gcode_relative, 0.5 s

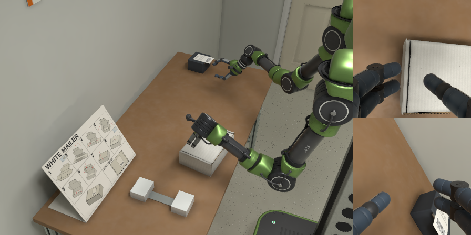R 673 -548 912, 94 1 -34, 31 -43 85, 50, tips 0 -34 145, 12 33 146, -12 33 147. L 557 123 977, 38 -20 -90, -18 -97 14, 26, tips 0 22 145, 12 -21 146, -12 -21 147. Base. Camera 175 1236 2063, 30 -71 -63, -92 -39 0

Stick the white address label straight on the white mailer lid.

T1 G91 G1 X0.0 Y0.3 Z0.8 A0.0 B0.0 C0.0 S49.9
T2 G91 G1 X0.0 Y0.0 Z0.0 A0.0 B0.0 C0.0 S26.9
